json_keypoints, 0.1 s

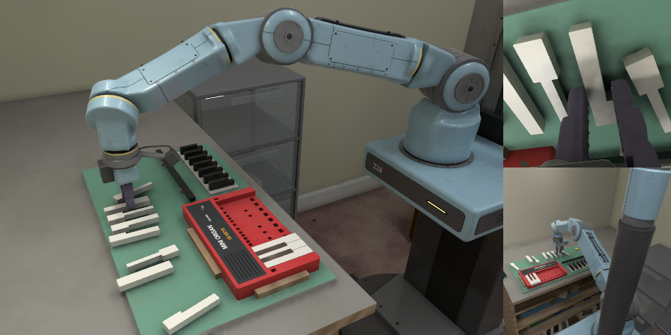R 752 -116 35, 0 0 -100, 2 -100 0, 18. Base. Camera 855 626 514, -39 -78 -49, -90 44 0
{"arm": {"points": [752.4, -116.5, 154.9, 751.8, -97.0, 35.0, 752.5, -135.1, 34.9]}, "base": [0.0, 0.0, 0.000]}

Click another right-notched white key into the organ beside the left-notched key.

{"arm": {"points": [752.4, -116.6, 154.9, 751.9, -106.2, 35.0, 752.2, -126.3, 34.9]}, "base": [0.0, 0.1, 0.000]}
